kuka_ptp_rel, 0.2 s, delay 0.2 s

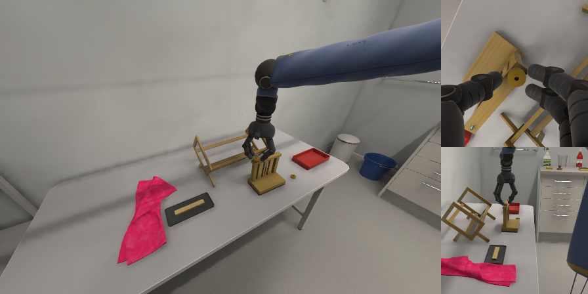R joints 121 18 -111 102 -74 26 97, 732 10 191, 0 0 -100, 25 97 0, 32, tips 0 -28 177, 15 27 178, -15 27 178. Torso joints 511. Base. Camera 143 21 598, 81 23 -54, 27 -96 0

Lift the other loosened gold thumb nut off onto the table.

PTP_REL {A1 0.07, A2 -0.12, A3 -0.59, A4 0.20, A5 0.69, A6 -0.09, A7 9.20}
GRIP(31.8)
SET_torso({t1 1.2})
